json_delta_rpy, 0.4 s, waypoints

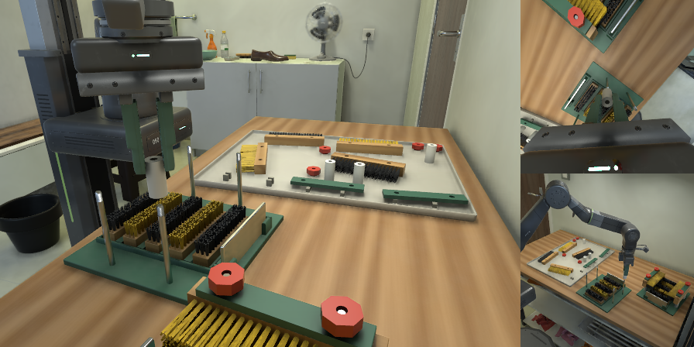R 471 -497 171, 0 0 -100, -80 -60 0, 18. Base. Camera 693 -799 301, -30 88 -38, 95 32 -1

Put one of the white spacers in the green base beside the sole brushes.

{"arm": {"position": {"x": 0.3, "y": -0.1, "z": -9.0}, "grip": 0.10}}
